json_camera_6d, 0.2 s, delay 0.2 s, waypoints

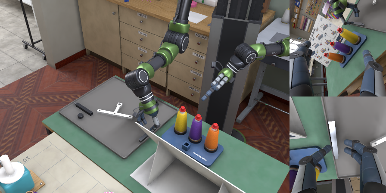R 13 129 1279, -4 75 66, -75 -46 48, 31, tips 0 -25 145, 12 24 147, -12 23 146. L 284 -19 1267, -68 65 -34, -13 35 93, 126, tips 0 75 145, 12 -74 147, -12 -74 147. Base. Camera 1787, 0 -77 -63
{"right": {"position": [0.013, 0.129, 1.279], "rotation": [-0.662, 0.478, -0.577, -0.749, -0.459, 0.478], "gripper": 0.031, "thumb": [0.000, -0.025, 0.145], "index": [0.012, 0.024, 0.147], "middle": [-0.012, 0.023, 0.146]}, "left": {"position": [0.284, -0.019, 1.267], "rotation": [-0.720, -0.677, 0.152, -0.133, 0.350, 0.927], "gripper": 0.126, "thumb": [0.000, 0.075, 0.145], "index": [0.012, -0.074, 0.147], "middle": [-0.012, -0.074, 0.147]}, "base": [0.000, 0.000, 0.000]}

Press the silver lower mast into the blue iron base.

{"right": {"position": [0.015, 0.139, 1.288], "rotation": [-0.662, 0.478, -0.578, -0.749, -0.459, 0.478], "gripper": 0.031, "thumb": [0.000, -0.025, 0.145], "index": [0.012, 0.023, 0.147], "middle": [-0.012, 0.023, 0.147]}, "left": {"position": [0.284, -0.019, 1.267], "rotation": [-0.721, -0.676, 0.150, -0.135, 0.350, 0.927], "gripper": 0.126, "thumb": [0.000, 0.075, 0.145], "index": [0.012, -0.074, 0.147], "middle": [-0.012, -0.074, 0.147]}, "base": [0.001, 0.000, 0.000]}
